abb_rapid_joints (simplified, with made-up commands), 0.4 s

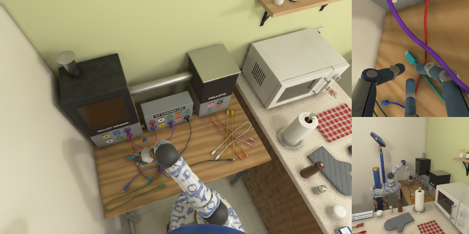R joints -29 49 -16 117 -63 -52 -155, 515 285 44, 29 71 -64, -24 -59 -77, 24, tips 0 -20 147, 17 10 147, -18 10 147. Torso joints 587. Base. Camera 9 180 1335, 47 -15 -87, -32 -95 -1
MoveAbsJ [-29.5,49.3,-16.2,116.7,-63.2,-51.9,-155.0], v10, fine, tool0;
g_MoveTo 24.1;
Set_thumb [0.0,-19.8,147.0];
Set_index [17.3,10.0,146.7];
Set_middle [-17.7,10.2,146.9];
Set_torso [587.0];
Set_base [0.0,0.0,0.0];

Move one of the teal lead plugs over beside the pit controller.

MoveAbsJ [-30.6,50.2,-15.4,114.7,-61.1,-50.1,-153.9], v40, fine, tool0;
g_MoveTo 27.6;
Set_thumb [0.0,-21.8,147.0];
Set_index [19.3,11.0,146.7];
Set_middle [-17.9,10.4,147.0];
Set_base [0.2,0.0,0.0];
